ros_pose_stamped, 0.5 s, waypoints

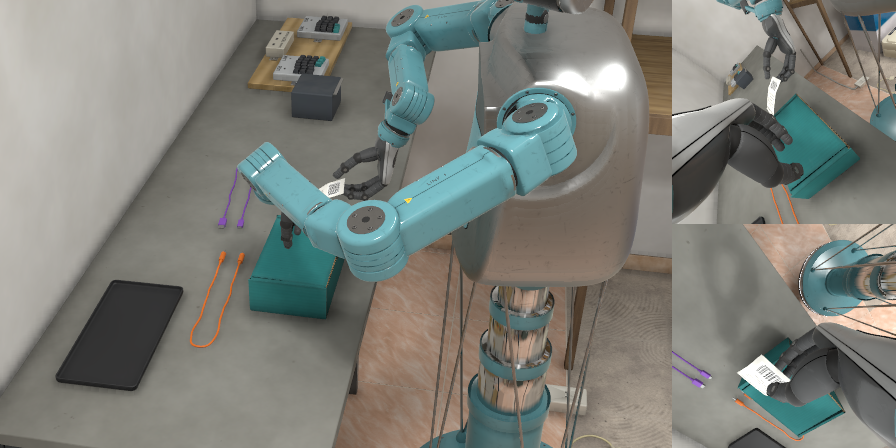R 368 -155 983, 90 7 -43, -43 7 -90, 18, tips 15 30 125, 21 63 125, 4 64 126. L 444 90 1008, 0 0 -100, 13 99 0, 30, tips 15 -24 124, 21 -69 126, 4 -69 125. Base. Camera 236 1610 2026, 7 -84 -54, -100 -9 1
right_pose: {position: {x: 0.3676, y: -0.1546, z: 0.9832}, orientation: {x: -0.589, y: 0.604, z: -0.343, w: 0.412}}
right_gripper: {position: 0.0182}
right_thumb: {thumb_x: 0.0146, thumb_y: 0.0305, thumb_z: 0.1248}
right_index: {index_x: 0.0209, index_y: 0.0635, index_z: 0.1247}
right_middle: {middle_x: 0.0038, middle_y: 0.0638, middle_z: 0.1256}
left_pose: {position: {x: 0.4440, y: 0.0896, z: 1.0077}, orientation: {x: -0.065, y: -0.998, z: 0.000, w: 0.001}}
left_gripper: {position: 0.0298}
left_thumb: {thumb_x: 0.0149, thumb_y: -0.0245, thumb_z: 0.1242}
left_index: {index_x: 0.0209, index_y: -0.0691, index_z: 0.1257}
left_middle: {middle_x: 0.0043, middle_y: -0.0694, middle_z: 0.1255}
base: {forward: 0.0000, left: 0.0000, turn_left: 0.000}

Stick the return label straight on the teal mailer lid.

right_pose: {position: {x: 0.3868, y: -0.0903, z: 0.9811}, orientation: {x: -0.575, y: 0.619, z: -0.361, w: 0.393}}
right_gripper: {position: 0.0177}
right_thumb: {thumb_x: 0.0147, thumb_y: 0.0306, thumb_z: 0.1248}
right_index: {index_x: 0.0213, index_y: 0.0630, index_z: 0.1255}
right_middle: {middle_x: 0.0038, middle_y: 0.0638, middle_z: 0.1257}
left_pose: {position: {x: 0.4907, y: 0.0559, z: 0.9434}, orientation: {x: -0.048, y: -0.999, z: -0.001, w: 0.001}}
left_gripper: {position: 0.0302}
left_thumb: {thumb_x: 0.0146, thumb_y: -0.0237, thumb_z: 0.1243}
left_index: {index_x: 0.0209, index_y: -0.0692, index_z: 0.1257}
left_middle: {middle_x: 0.0043, middle_y: -0.0692, middle_z: 0.1251}
